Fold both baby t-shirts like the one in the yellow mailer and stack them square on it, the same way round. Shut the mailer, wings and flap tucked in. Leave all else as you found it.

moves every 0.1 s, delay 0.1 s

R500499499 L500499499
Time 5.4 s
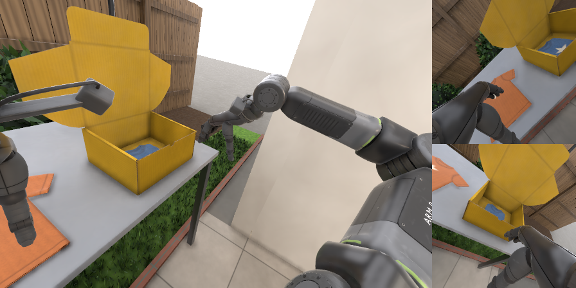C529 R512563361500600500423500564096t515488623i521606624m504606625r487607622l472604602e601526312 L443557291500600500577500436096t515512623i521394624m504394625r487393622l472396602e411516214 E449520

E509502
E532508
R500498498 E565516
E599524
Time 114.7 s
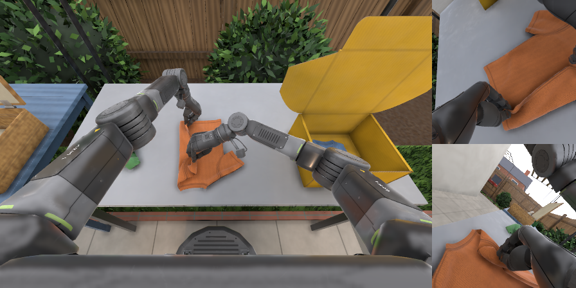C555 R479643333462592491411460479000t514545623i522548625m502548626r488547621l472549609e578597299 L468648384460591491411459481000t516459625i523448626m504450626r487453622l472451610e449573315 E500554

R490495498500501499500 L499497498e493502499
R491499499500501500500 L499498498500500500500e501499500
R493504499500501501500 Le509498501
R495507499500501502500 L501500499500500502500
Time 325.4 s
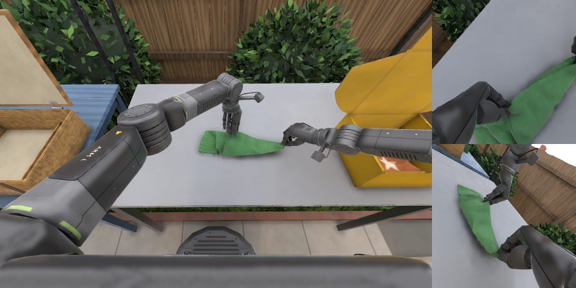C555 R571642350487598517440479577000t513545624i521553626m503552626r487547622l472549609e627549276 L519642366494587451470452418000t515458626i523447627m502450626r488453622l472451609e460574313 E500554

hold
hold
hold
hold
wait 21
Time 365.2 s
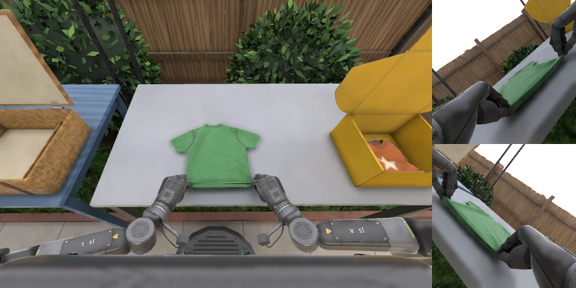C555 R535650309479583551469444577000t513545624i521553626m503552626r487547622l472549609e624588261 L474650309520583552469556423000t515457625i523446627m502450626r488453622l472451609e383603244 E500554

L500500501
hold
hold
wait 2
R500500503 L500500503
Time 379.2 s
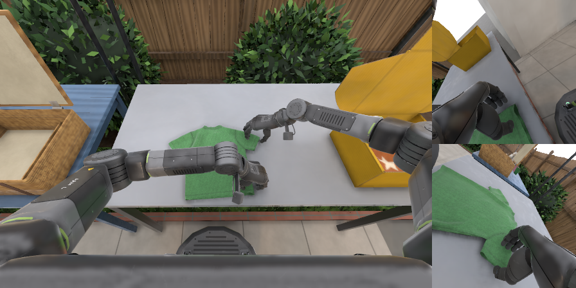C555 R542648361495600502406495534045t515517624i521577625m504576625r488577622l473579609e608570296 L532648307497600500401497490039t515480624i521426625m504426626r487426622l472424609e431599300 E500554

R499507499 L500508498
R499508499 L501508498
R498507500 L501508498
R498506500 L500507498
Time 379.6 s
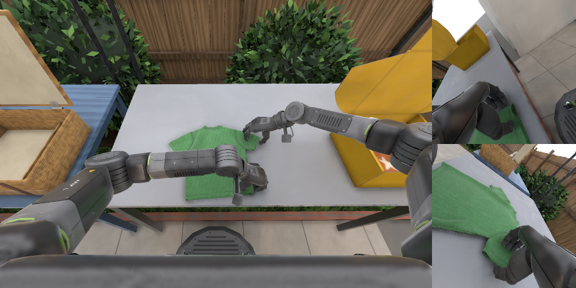C555 R542651361495600501406495534045t515517624i521577625m504576625r488577622l473579609e607571297 L532651307497600500401497490039t515480624i521426625m504426626r487426622l472424609e432601299 E500554

hold
hold
R499501499t500504500i500498500m500497500r500497500l500499500 L498501499t500497500i500502500m500503500r500503500l500504500
R498501499t500506500i500495500m500495500r500495500l500496500 L497501499t500495500i500504500m500505500r500506500l500506500
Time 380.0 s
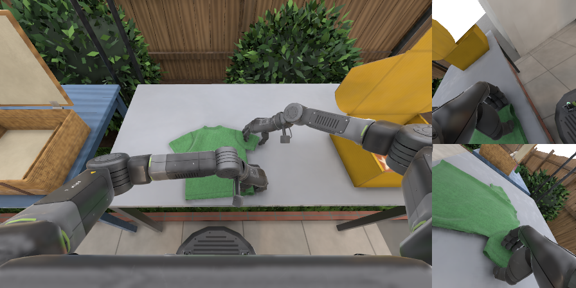C555 R542653362495600502406495534045t515516624i521577625m504576625r488577622l473579609e606573297 L533653307497600500401497490038t515480624i521427625m504427625r487426622l472424609e432602298 E500554

R497501499m500495500r500495500
R496501499i500496500m500495500r500495500l500496500 L496501499t500496500i500505500m500505500r500506500l500505500
R496501500t500505500i500496500m500495500r500495500l500496500 L496501499t500497500i500505500m500505500r500506500l500505500
Ri500496500m500495500r500495500l500496500 L496501499t500497500i500505500m500505500r500506500l500505500
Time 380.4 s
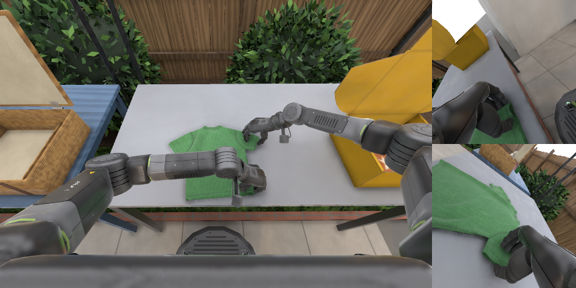C555 R541653362495600502406495534037t515520624i521572625m504571625r488572622l473575609e605573298 L532653307497600500400497490030t515476624i521430625m504432625r487432622l472430609e431602298 E500554

R497501499t500505500i500496500m500495500r500495500l500496500 L496501499t500497500i500505500m500505500r500506500l500505500
R497501499t500505500i500496500m500495500r500495500l500496500 Lt500497500i500505500m500505500r500506500l500505500
R497501500t500506500i500496500m500495500r500495500l500495500 L497501499t500497500i500505500m500505500r500506500l500505500
R497501500t500506500i500496500m500495500r500495500l500495500 L496501499t500496500i500505500m500505500r500506500l501505500
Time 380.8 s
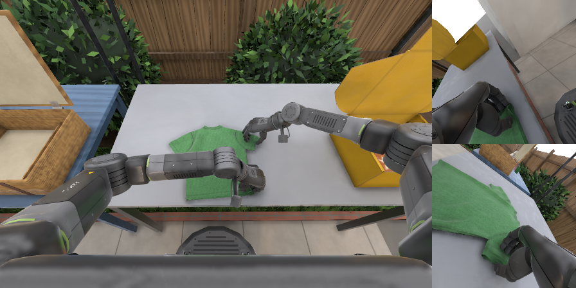C555 R540653362495600502406495534029t515522625i521567625m504565625r488566622l473570609e605573298 L531653306497600500400497490021t515472624i521435626m504438625r487440622l472436609e431602298 E500554

Rt500507500i500495500m500495500r500495500l500495500 Lt500496500i500506500m500505500r500506500l501505500
R497501499t500507500i500495500m500495500r500495500l500494500 L497501499t500496500i500506500m500505500r500506500l500505500
R497501499t500507500i500495500m500495500r500495500l500494500 L497501499t500496500i500506500m500505500r500506499l500505500
R497501499t500507499i500495500m500494500r500495500l500494500 L496501499t500495500i500506500m500505500r500506499l500505500
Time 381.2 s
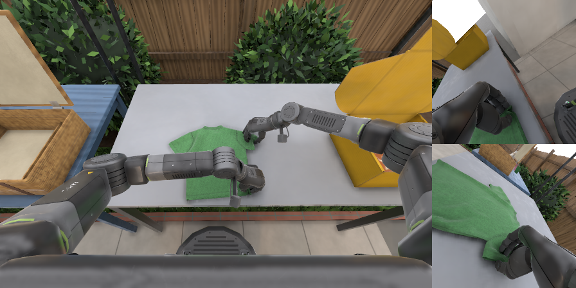C555 R539653362495600502406495534018t515528625i521562625m504559626r488560622l473564610e604573298 L531653306497600500400497491011t515469624i521441626m504444626r487447622l473442609e430602298 E500554

Rt500507499i500495500m500494500r500495500l500494500 Lt500495500i500507500m500506500l500505500
Rt500507500i500495500m500494500r500495500l500494500 Lt500495500i500507499m500506499l500505500
R499500499t500505500i500495500m500494500r500495500l500494500 Lt500494500i500508498m500505499l500504500
Rt500505500i500495500m500495500r500495500l500494500 Lt500493499m500504499
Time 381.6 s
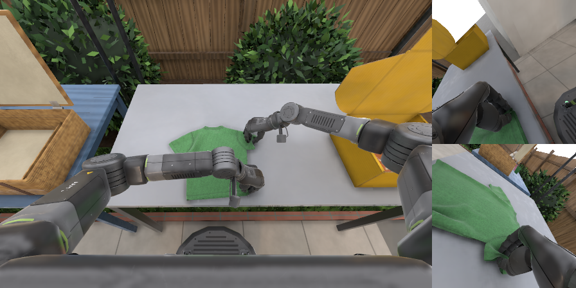C555 R539653362495600502406495534003t515536625i521555626m504551626r488553622l472555610e604573299 L530653306497600500400497490002t515466625i521448626m504450626r487453621l472449609e430601298 E500554

Rt500507500i500494500r500495500l500494500 Lt501486496i499509497m500505498
Ri500494499m500497499 Lt503473489i498516493m501509495
Rt500508499m500498499 Lt505464482i498521490m501512493
Rt501517494i499491497m501494497 Lt505464483
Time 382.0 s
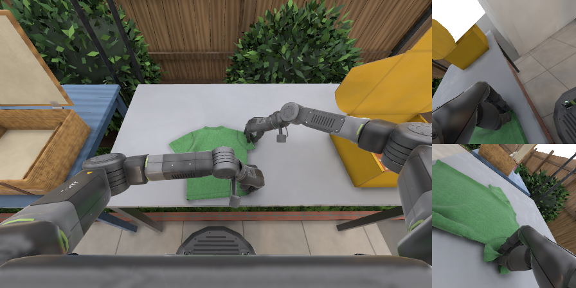C555 R539652363495600502406494534000t515537626i521552626m504549626r487547622l472549610e604573299 L530653306497600500401497491000t514464625i518449626m504449627r487453621l472451609e430601298 E500554

Rt503529487i498485493m501491495
Rt505538481i498480491m501488494
R500501499
Rt505537482
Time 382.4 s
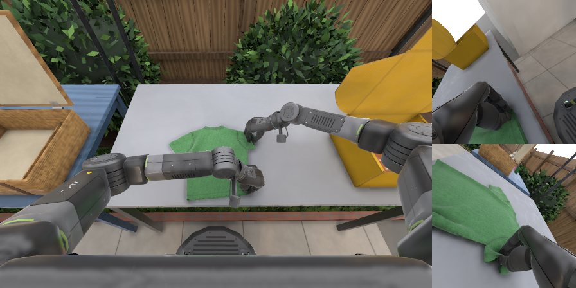C555 R539653362495600502406494534000t514538625i517552626m504549626r488547622l472549610e604573299 L530653306497600500401497491000t515464625i520449626m502450626r487453621l472451609e430601298 E500554

hold
hold
R499495498500498500500 L498499499
R498490498500497499500 L498496499500500499500
R497485499500497499500 L497494499500500497500
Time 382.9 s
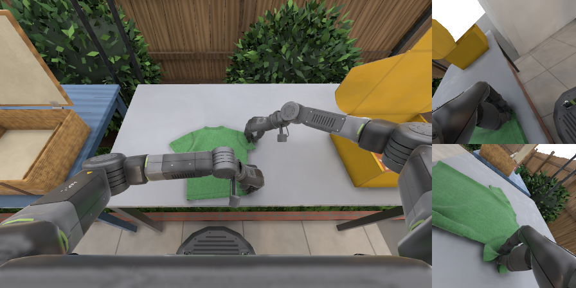C555 R539652362495600502406494533000t516538626i521551626m508550627r488547622l472549610e604573298 L530653306497600500401497491000t515463625i521449626m501450626r487453621l472451609e430601298 E500554

R496484499499497499500 L497493499500500497500
R494484499500497499500e499489505 L497493499500500497500
R493485499500496499500 L497493499501500497500
R492485499500495499500 L496493499501500497500
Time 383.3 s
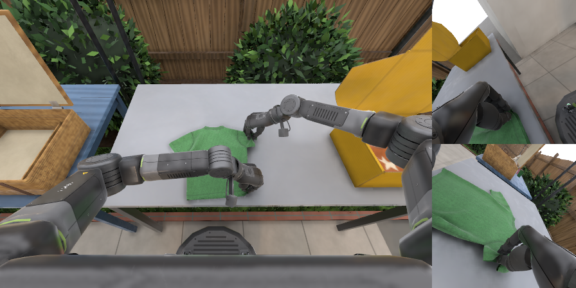C555 R537645362496600501404496528000t516538626i521551626m508550627r488547622l472549610e604569299 L529650306501600500400501491000t515463625i521449626m502450626r487453621l472451609e427601297 E500554

R490485499499495498500 L496493499500500497500
R487485498499493496500 L495493498500500496500
R483485498499491495500 L494494498501500495500
R479486498499490494500 L492494499501500495500
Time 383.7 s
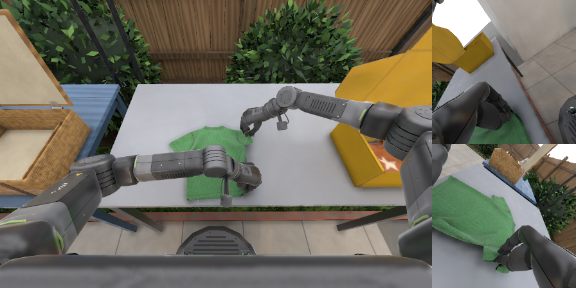C555 R533639362500600500402500519000t517538626i521551626m508550627r488547622l472549610e602565302 L528647306506600501401506490000t515463625i521449626m502450626r487453621l472451609e424601297 E500554

R477487497499489494500 L492494499500500494500
R476490497500489494500 L491496499500500494500
R476493497500489493500e475491515 L491497498501500494500
R476497497500489493500e472492515 L492499498501500494500
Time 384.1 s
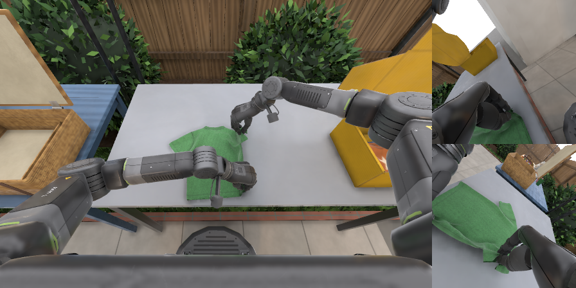C555 R524635361509600500400509504000t517538626i521551626m508550627r488547622l472549610e594562308 L525645306514599501402514491000t515463625i521449626m501450626r487453621l472451609e418601294 E500554

R476501497501489492500 L491500498501500494500
R478504496501489492500 L491500498500500494500
R479505496501489492500 L491501498500500494500
R481505497501490493500 L492501499501500494500
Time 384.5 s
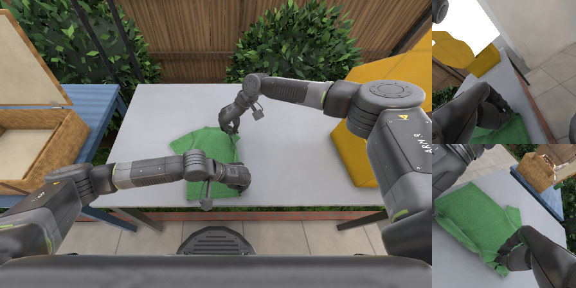C555 R516636360519598502402519489000t517538626i521551626m508549627r488547622l472549610e582560313 L522645305522598502403522491000t515463625i521448626m501450626r487453621l472451609e412601290 E500554

R481506497501490493500 L493501499501500494500
R483507497502491493500 L495502498500500494500
R485508497502493494500 L495503498500500495500
R487508497502494495500 L495503498501500495500
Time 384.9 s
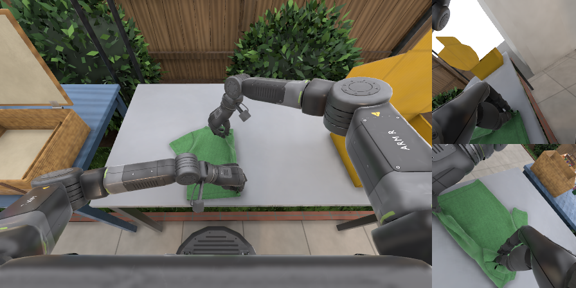C555 R508639359529595508408530475000t517539626i521551626m508549627r488547622l472549610e571560316 L520646305531595503406531491000t515463625i521448626m501450626r487453621l472451609e407601287 E500554

R487508497502494495500 L495503499501500495500
R488509498502494495500 L496503499500500496500
R489509498502494495500 L497503499500500496500
R494505498e486500501 L498502499
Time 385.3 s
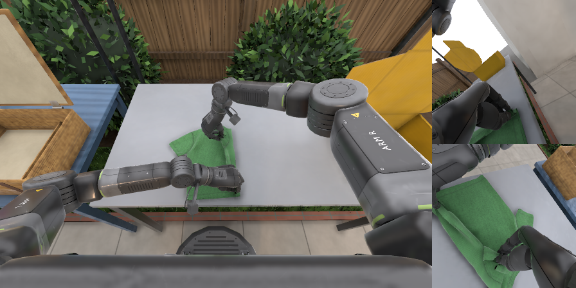C555 R503643359535593513413537468000t517539626i521551626m508549627r488547622l472549610e562562317 L518648305537593503408538491000t515463625i521448626m501450626r487453621l472451609e403601285 E500554

hold
hold
hold
hold
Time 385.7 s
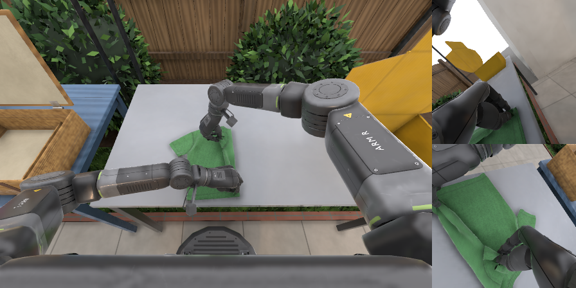C555 R502644359536592515414539467000t517539626i521551626m508549627r488547622l472549610e559562318 L518649305539592503408539491000t515462625i521448626m501450626r487453621l472451609e403600285 E500554

R500499499
L501499499
R501500499 L502499499
hold
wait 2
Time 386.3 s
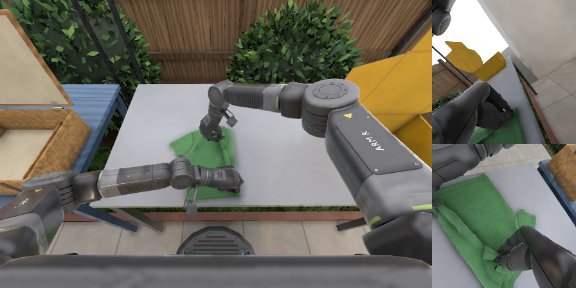C555 R502645359536592515414539467000t517539626i521551626m508549627r488547622l472549610e559562317 L518649305539592503408539491000t515462625i521448626m501450626r487453621l472451609e403600285 E500554

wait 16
R500501498499500502500 L500500499500500503500
R499503498498500505500t502530486i498486494m497492495r500503500l499504500 L500501499500500506500t503473487i499516493m503507496r500497501l499497501
R499504498497500506500t500509495i499501499m497505498r499514502l498510501 L500501499499500507500t501492496i500497500m502495499r500492500l498488501
R499503498498500506500t499488499i500515501m499520501r499522500l499522501 L500500499499500507500t500510500i500486500m502483500r499481502l499480501
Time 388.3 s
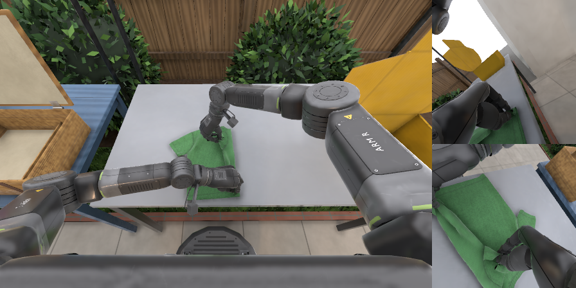C555 R502645359535593513413537466000t517539626i521551626m508549627r488547622l472549610e560564317 L518649305536593503407537491000t515462625i521448626m502450626r487453621l472451609e404601285 E500554

R499502498498500506500t499482499i501518500m499518499r500517500l501522500 L499499499500500507500t499515500i499482500m501481499r499478501l501479500
R499501498498500506500t499479500i501517500r501509499 L499499499500500507500t499519501i499482500m501483499r501486500l502487499
R499501498497500507500t499489500i501510499m499508499r501506499l502506498 L500499499499500508500t500510500i500491499m501492499r501493499l502494499
R498501499497501509500t500497500i500503499m500505500 L500499499499500509500t500502500i500498499m500498500
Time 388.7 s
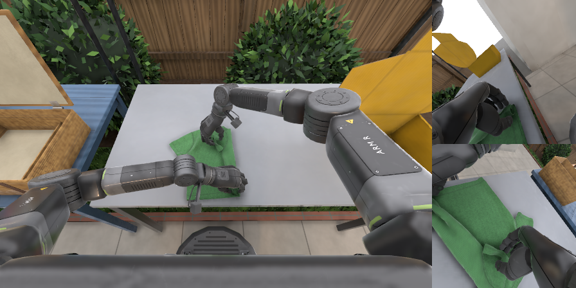C555 R500647358525596510410527465028t515524624i521568626m504567625r487567622l472572610e562567316 L517649305525597503404526491028t515475624i521431626m504431625r487431623l472429610e406601286 E500554

R499501499497501510500t500501500m500503500 L499499499499500510500t500499500
R499500499496501510500 L499499499499500510500i500501500
R498500499496501509500 L499499499499500510500m500501500
R498500498497501509500 L500498499500500509500
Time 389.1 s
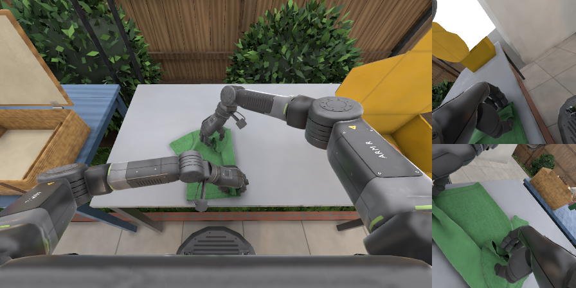C555 R499648358512599505407513465035t515522624i521571625m504571625r488572621l473574609e565571315 L516650304512599501401512490033t515477624i521429625m504429625r487429622l473427609e410600290 E500554

R498500499497502510500 L499498499500500510500
R498499499497501509500 L499498499499500509500
R499499499498501506500 L499498500499500506500
L500499499
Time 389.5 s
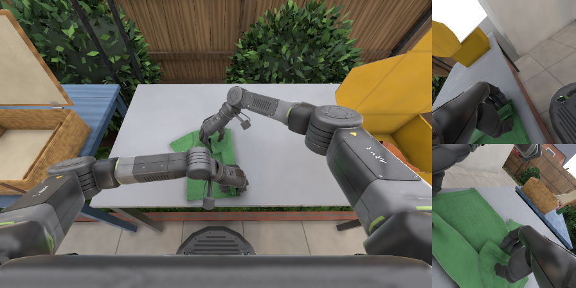C555 R497648357498600500406498467035t515522624i521571625m504571625r488572621l473574609e566576313 L515649305498600500400498490032t515477624i521429625m504430625r487429622l473427609e414599294 E500554

R500499499500500500500
hold
hold
hold
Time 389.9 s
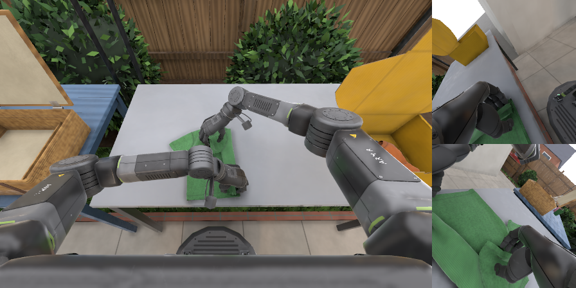C555 R497648357496600499406496467035t515522624i521571625m504571625r488572621l473574609e567577313 L515649304496600499401496490032t515477624i521429625m504430625r487429622l473427609e415598295 E500554

R496499498t500495500i500505500m500505500r500506500l500506500 L496499499t500503500i500497500m500497500r500497500l500497500
R491499497 L492499498500500502500
R488499497e492498502 L490500498
R489499497e492498502 L490499498500500502500
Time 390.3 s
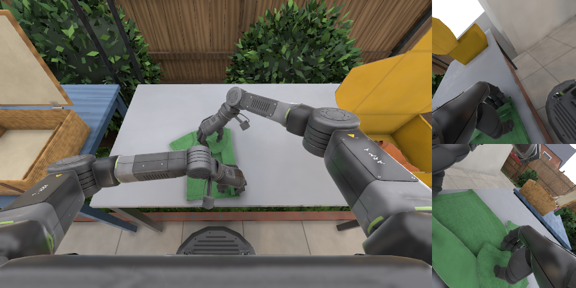C555 R495648357497600499406496467041t515519624i521575625m504575625r488576621l473578609e566577313 L513649304495600499401495490036t515479624i521427625m504428625r487427622l473425609e414598294 E500554

R490499497e492500502 L490499498
R489499497e491500501 L490499499
R488499497 L490500498
R488497498 L489498498
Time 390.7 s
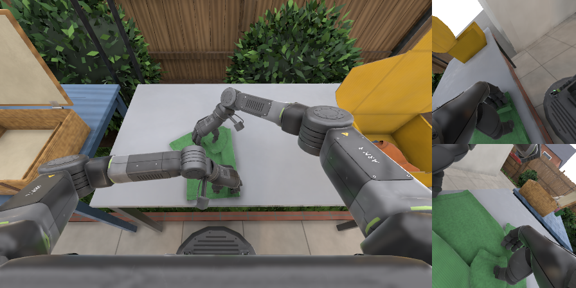C555 R490648356497600499406496467044t515517624i521576625m504576625r488578621l473579609e562576314 L508649304494600499401493490038t515480624i521426625m504427625r487426622l473424609e411597294 E500554

R488496497501500500500 L488497498
R487495498502499500500 L487495498500500499500
R486492499504499500500 L486492498500501498500e483490496
R484488499504499500500 L485488498500500497500e481488495
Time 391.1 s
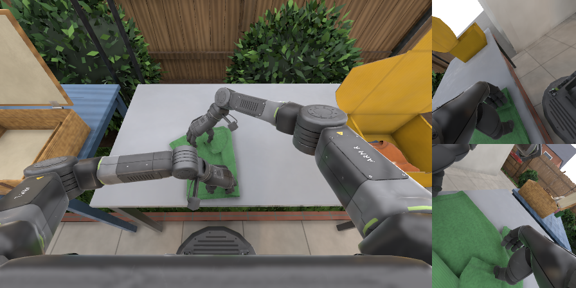C555 R485647355497600500406497466044t515517624i521576625m504576625r488578621l473579609e559576314 L504648303494600499401494490038t515480624i521426625m504427625r487426622l473424609e406595292 E500554

R484486498504498500500 L484486498501500497500
R483487499504498500500 L483487498501500497500
R482491499504499500500 L481491498500500498500
R480496498503499500500 L480495498500500498500
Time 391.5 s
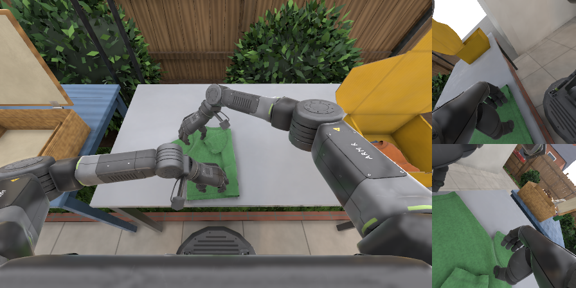C555 R477642356497600506407499464044t515517624i521576625m504576625r488578621l473579609e556573315 L496643303499600500400499491038t515480624i521426625m504427625r487426622l473424609e397591289 E500554

R476499496503498500500 L476499497500500498500
R471501495 L472501496500500498500
R470503494502499500500 L471502496500500498500
R472504493502499500500 L473503496500500498500
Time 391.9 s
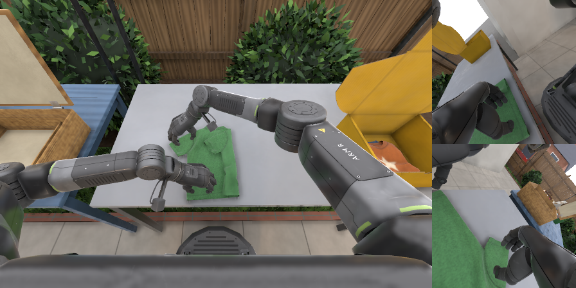C555 R466642354497600509407501462044t515517624i521576625m504576625r488578621l473579609e547573314 L485643302502600500400502491038t515480624i521426625m504427625r487426622l473424609e387586282 E500554

R480504494502499500500 L481504497500500498500
R489504497502499501500 L489504499500500498500
R496505499501499501500 L495505499
R500506499 L499506499
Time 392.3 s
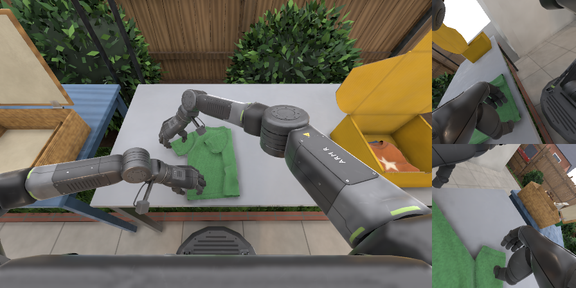C555 R459644353497599512408502461044t515517624i521576625m504576625r488578621l473579609e539575313 L478644301505600500401505491038t515480624i521426625m504427625r487426622l473424609e381582275 E500554

R501507499 L501507499
R501506499 L501507499
R500503499 L501504499
L501501499
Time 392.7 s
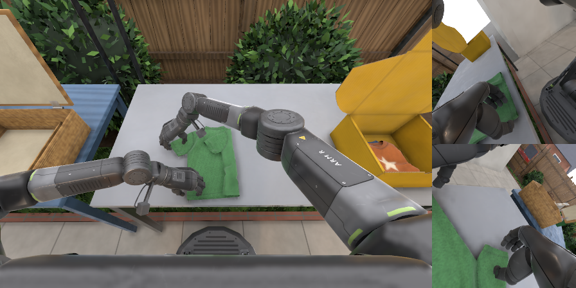C555 R459647353496599512408501460044t515517624i521576625m504576625r488578621l473579609e537576311 L478648301506600500401506490038t515480624i521426625m504427625r487426622l473424609e381583274 E500554

hold
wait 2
R502499499
hold
R502499499
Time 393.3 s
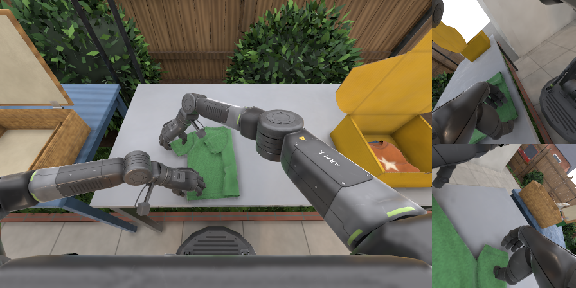C555 R459648353496599512408501460044t515517624i521576625m504576625r488578621l473579609e536577311 L478648301505600500401505490038t515480624i521426625m504427625r487426622l473424609e381583274 E500554

hold
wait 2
R501501499 L501502499
R500505499 L502505499
R500507499 L502508499
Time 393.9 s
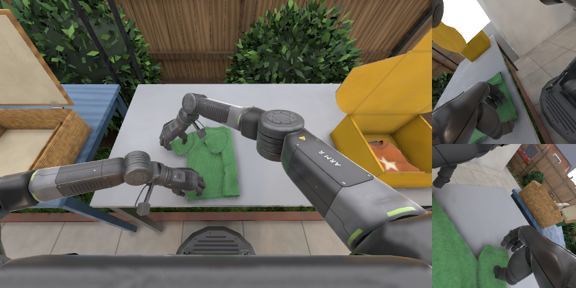C555 R459648353496599512408501460044t515517624i521576625m504576625r488578621l473579609e537577311 L478648301505600500401505490038t515480624i521426625m504427625r487426622l473424609e381583274 E500554

R500508498 L502509499
R500507499 L502508499
R500506499 L503506499
R501503499 L502503500
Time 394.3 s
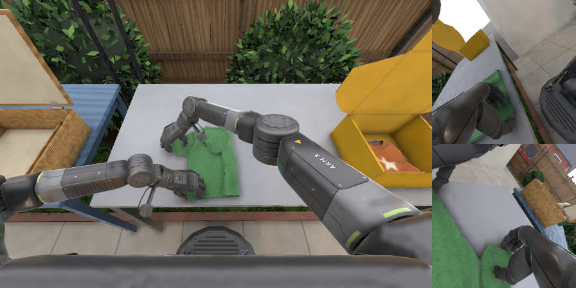C555 R459652353496599512408501460044t515517624i521576625m504576625r488578621l473579609e534579310 L478652301505600500401505490038t515480624i521426625m504427625r487426622l473424609e382585274 E500554

hold
Lt500498500
Ri501501500
Rt500503500i501498500m500497500r500498500l500496500 Lt500496500i500503500m500502500r500503500l500501500
Rt500505500i501496500m500495500r500495500l500494500 L501502499t500495500i500505500m500505500r500506500l500504500
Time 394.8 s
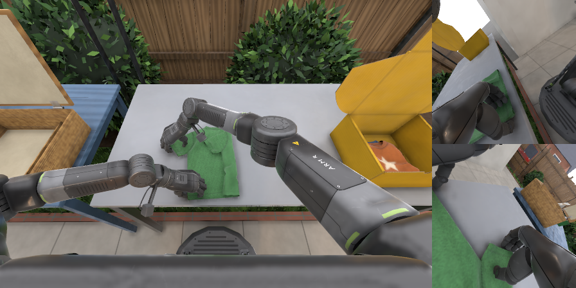C555 R459653353496599512408501460044t515517624i520576625m504576625r488578621l473579609e533580309 L478653302505600500401505490039t515481624i521427625m504427625r487426622l473424609e382585275 E500554

R503500500l500494500 L502502499i500505500
R504500501t500504500i500496500m500495500r500495500l500494500 Lt500495500i500505500m500505500r500506500l500504500
Rt500504500i500496500m500495500r500496500l500495500 L503502499t500494500i500505500m500505500r500506500l500504500
R504500501i500496500m500495500r500496500l500495500 Li500505500m500505500r500506500l500505500
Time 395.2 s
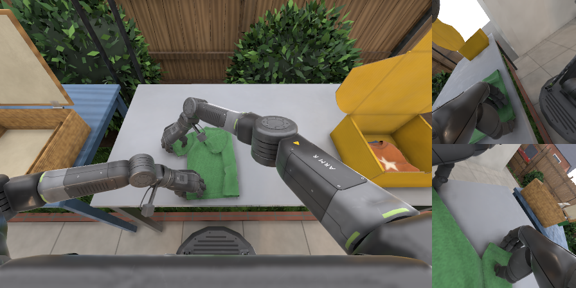C555 R459653353496599512408501460037t515521624i521574625m504572625r488573621l473574609e534580310 L479653302505600500401505490034t515480624i521431625m504431625r487432622l473428609e383586275 E500554

R504500501t500503500i500496500m500495500r500496500l500495500 L503502500t500493500i500505500m500505500r500506500l500505500
R504500501t500504500i500496500m500495500r500496500l500495500 Lt500493500i500505500m500505500r500506500l500505500
R504500501i500495500m500495500r500496500l500496500 Lt500492500i500506500m500505500r500506500l500505500
R504500501t500504500i500495500m500495500r500496500l500496500 L502503499t500492499i500506500m500505500r500506500l500506500
